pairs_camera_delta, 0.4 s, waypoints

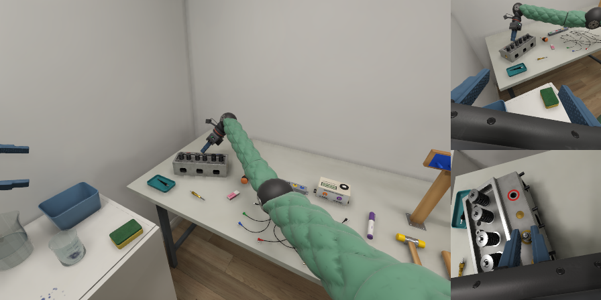R -116 0 1082, -63 70 34, 22 -25 94, 17. L -534 41 528, 69 3 72, 51 69 -51, 110. Camera 635, 1 -86 -51

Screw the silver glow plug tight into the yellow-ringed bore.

R: position x=-1 y=+0 z=+0 rotation rx=-0.1 ry=+0.7 rz=+0.3 grip=-17 | L: position x=-1 y=+0 z=+0
